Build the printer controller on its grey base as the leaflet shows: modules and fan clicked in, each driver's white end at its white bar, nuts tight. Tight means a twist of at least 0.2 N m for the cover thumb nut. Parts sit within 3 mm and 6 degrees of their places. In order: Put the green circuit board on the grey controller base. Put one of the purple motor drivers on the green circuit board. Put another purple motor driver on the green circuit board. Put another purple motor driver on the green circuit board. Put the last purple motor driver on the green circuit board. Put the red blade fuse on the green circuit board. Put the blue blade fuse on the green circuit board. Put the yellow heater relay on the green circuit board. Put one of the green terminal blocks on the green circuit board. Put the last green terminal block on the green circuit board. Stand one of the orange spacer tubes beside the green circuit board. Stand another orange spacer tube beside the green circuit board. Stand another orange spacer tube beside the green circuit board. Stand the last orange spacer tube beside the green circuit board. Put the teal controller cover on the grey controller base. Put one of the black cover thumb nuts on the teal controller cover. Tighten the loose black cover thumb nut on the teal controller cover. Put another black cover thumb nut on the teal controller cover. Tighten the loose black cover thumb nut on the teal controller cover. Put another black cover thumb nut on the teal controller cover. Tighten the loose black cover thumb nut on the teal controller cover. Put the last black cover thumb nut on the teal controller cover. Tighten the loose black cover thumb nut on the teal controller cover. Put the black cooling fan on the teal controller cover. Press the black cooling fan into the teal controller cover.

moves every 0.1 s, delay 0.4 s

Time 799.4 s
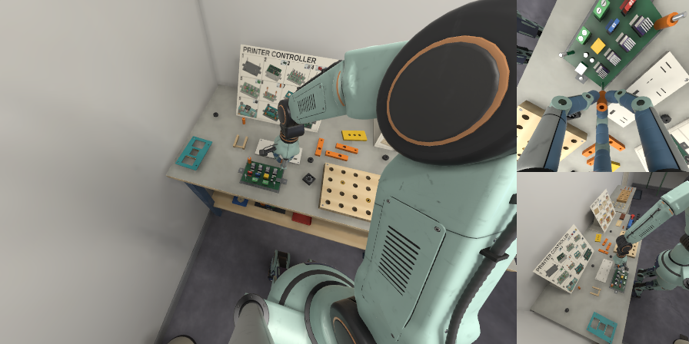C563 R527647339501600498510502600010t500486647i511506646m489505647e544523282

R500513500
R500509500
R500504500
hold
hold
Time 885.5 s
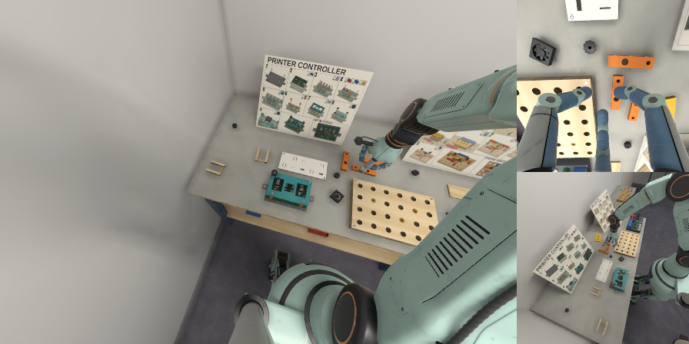C563 R609645333499600500576501565038t500473647i524513646m477513647e578523277

R564502503500509499500
R562503503500508499500
R557509503500506499500
R548516502500505499500
R529523501
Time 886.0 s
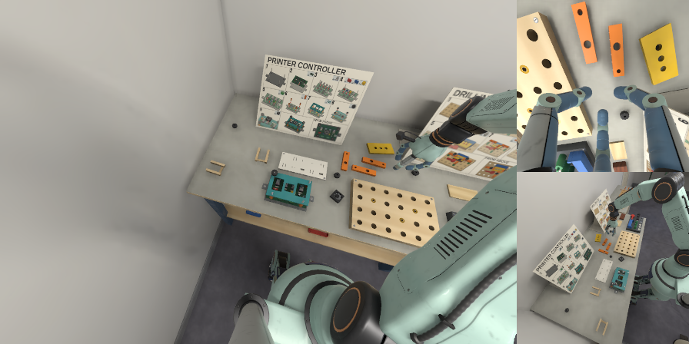C563 R644645334499600500587501549038t500473647i524513646m477513647e596535281

R511525501
R500515501
R499506501
hold
R500500500
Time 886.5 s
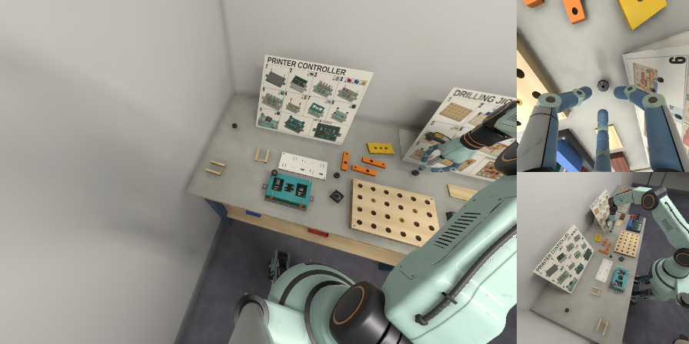C563 R671651335499600499592501540038t500473647i524513646m477513647e611553284

R499501500
R499508499
R498516499500500499500
R499518499
R499516500
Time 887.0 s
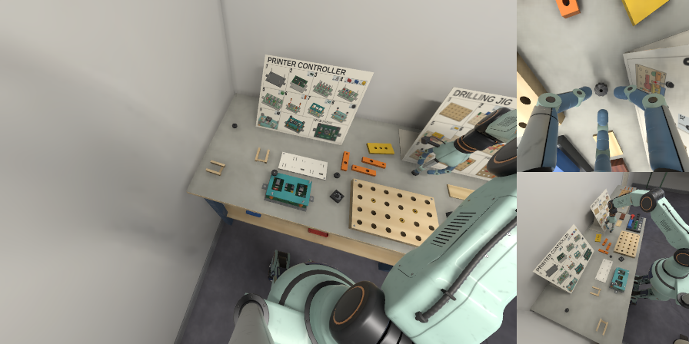C563 R672655335499600500592501540038t500473647i524513646m477513647e612555284

R500513500
R500509500
hold
R500502500
R500502500t500505500i496498500m504498500
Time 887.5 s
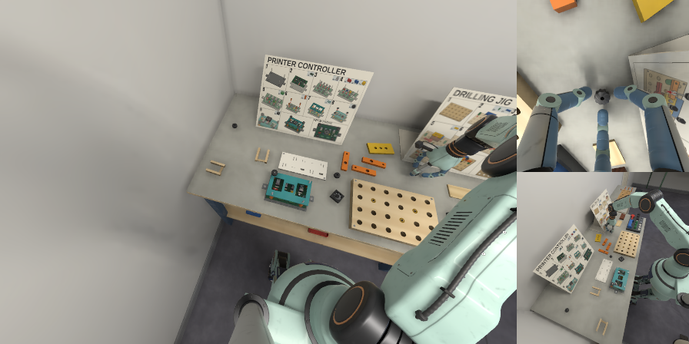C563 R671662335500600500592500540038t500473647i524513646m477513647e613558285

hold
Ri496498500
Rt500505500i496498500m504498500
Rt500505500i496498500m504498500
Rt500505500i496498500m504498500
